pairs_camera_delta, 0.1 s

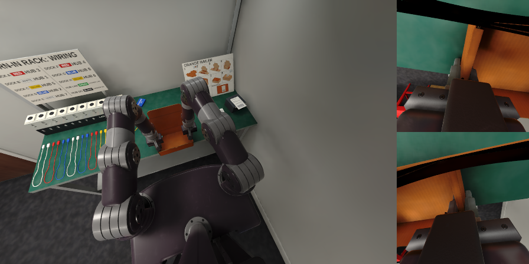R -60 26 940, 0 50 87, 95 -28 16, 13. L -272 98 909, 0 50 86, 95 -28 16, 13. Base. Camera 1656, 0 -50 -86

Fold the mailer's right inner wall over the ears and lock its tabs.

R: position x=-1 y=+4 z=+7 rotation rx=-0.1 ry=+0.0 rz=+0.1 grip=-4 | L: position x=+0 y=+2 z=+1 rotation rx=+0.0 ry=+0.0 rz=+0.2 grip=-9 | base forward=+0 left=+0 turn_left=+0.0
